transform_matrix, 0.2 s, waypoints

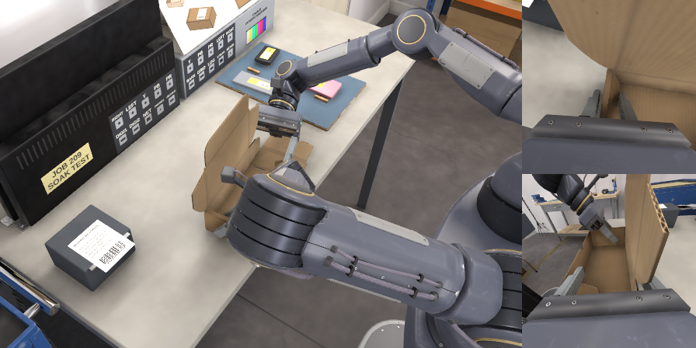R 580 -28 61, -24 91 -33, 97 24 -3, 93. L 554 160 32, 57 12 -81, 22 -98 0, 33. Base. Camera 167 661 875, 35 -58 -74, -84 -55 3
right matrix: -0.056 0.970 -0.236 0.580 0.325 0.241 0.914 -0.028 0.944 -0.025 -0.329 0.061; gripper: 0.093
left matrix: 0.791 0.218 0.572 0.554 0.179 -0.976 0.124 0.160 0.585 0.004 -0.811 0.032; gripper: 0.033
base: 0.000 0.000 0.000

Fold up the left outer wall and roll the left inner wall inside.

right matrix: -0.085 0.970 -0.227 0.580 0.331 0.242 0.912 -0.029 0.940 0.003 -0.342 0.051
left matrix: 0.791 0.214 0.573 0.566 0.173 -0.977 0.125 0.162 0.587 0.000 -0.810 0.031; gripper: 0.032
